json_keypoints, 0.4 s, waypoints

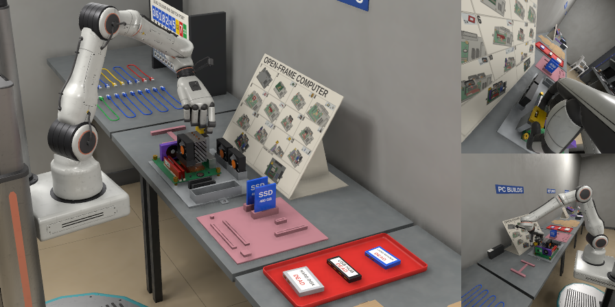R 548 61 904, 0 -1 -100, -11 -99 1, 19, tips 24 39 154, 24 94 156, 9 64 89, -14 60 80, -31 59 72. Base. Camera -630 -1909 1888, 50 76 -42, 84 -55 0
{"arm": {"points": [548.9, 61.8, 1023.6, 550.5, 80.7, 903.5, 546.2, 41.6, 903.7], "thumb": [24.2, 38.5, 154.1], "index": [24.2, 94.5, 155.6], "middle": [9.1, 63.8, 89.3], "ring": [-13.9, 60.0, 79.6], "little": [-30.9, 59.3, 72.0]}, "base": [0.0, 0.0, 0.000]}

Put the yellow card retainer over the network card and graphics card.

{"arm": {"points": [546.2, 61.3, 1019.0, 547.0, 72.6, 899.0, 544.3, 48.6, 899.1], "thumb": [25.2, 46.9, 151.8], "index": [25.3, 86.5, 153.0], "middle": [9.2, 63.8, 89.3], "ring": [-14.1, 60.3, 79.4], "little": [-30.1, 58.6, 72.7]}, "base": [-0.1, -0.2, 0.000]}
